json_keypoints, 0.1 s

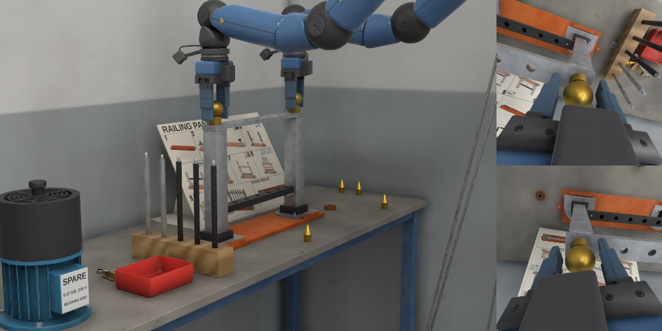R 668 -163 315, 0 0 -100, -30 95 0, 56. L 660 178 315, 0 0 -100, -15 99 0, 56. Base. Camera -434 1479 483, 60 -78 -17, -79 -61 -1
{"right": {"points": [667.9, -162.6, 434.9, 679.0, -199.0, 314.9, 656.2, -126.8, 314.8]}, "left": {"points": [659.7, 177.4, 434.5, 654.7, 215.0, 314.5, 665.9, 140.1, 314.5]}, "base": [0.0, 0.0, 0.000]}

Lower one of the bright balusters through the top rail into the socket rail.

{"right": {"points": [667.8, -162.5, 465.9, 679.1, -198.9, 346.0, 656.3, -126.6, 345.9]}, "left": {"points": [660.4, 177.4, 468.3, 657.0, 205.0, 348.3, 665.5, 150.0, 348.3]}, "base": [0.0, -0.1, 0.000]}
